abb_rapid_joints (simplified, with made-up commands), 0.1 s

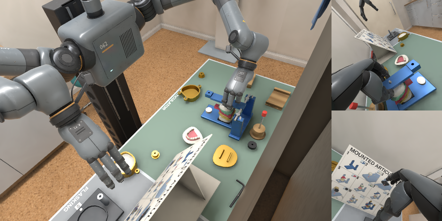R joints 44 131 -39 114 -67 53 -159, 469 -379 309, -1 0 -100, 98 -17 -1, 96, tips 17 -13 122, 29 106 123, 6 107 125, -18 107 121. L joints 87 63 -87 95 132 -52 -53, 575 96 126, -3 -4 -100, -4 100 -4, 27, tips 17 -25 123, 25 -68 124, 6 -69 124, -14 -43 57. Torso joints 662. Base. Camera 789 -471 766, -47 47 -75, 80 59 -14
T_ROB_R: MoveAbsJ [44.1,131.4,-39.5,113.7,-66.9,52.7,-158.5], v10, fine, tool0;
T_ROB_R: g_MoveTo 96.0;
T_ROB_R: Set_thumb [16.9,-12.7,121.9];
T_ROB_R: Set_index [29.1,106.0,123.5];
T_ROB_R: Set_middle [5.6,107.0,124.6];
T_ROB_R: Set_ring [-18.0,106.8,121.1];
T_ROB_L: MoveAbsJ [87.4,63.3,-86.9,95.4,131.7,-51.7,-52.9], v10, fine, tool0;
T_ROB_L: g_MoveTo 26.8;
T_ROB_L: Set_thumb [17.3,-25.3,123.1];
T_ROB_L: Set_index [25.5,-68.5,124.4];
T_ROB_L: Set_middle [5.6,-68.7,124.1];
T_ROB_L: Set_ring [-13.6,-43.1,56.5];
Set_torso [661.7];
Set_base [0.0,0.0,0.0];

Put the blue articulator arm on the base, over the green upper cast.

T_ROB_R: MoveAbsJ [44.1,131.3,-39.5,113.6,-67.0,52.7,-158.6], v10, fine, tool0;
T_ROB_R: Set_thumb [16.8,-12.7,121.9];
T_ROB_L: MoveAbsJ [86.9,62.9,-86.9,95.1,131.4,-51.4,-53.1], v40, fine, tool0;
T_ROB_L: g_MoveTo 12.2;
T_ROB_L: Set_thumb [19.3,-42.3,118.2];
T_ROB_L: Set_index [24.6,-58.7,121.4];
T_ROB_L: Set_middle [5.6,-60.2,120.8];
T_ROB_L: Set_ring [-13.5,-43.2,56.5];
Set_base [-0.1,0.0,0.0];
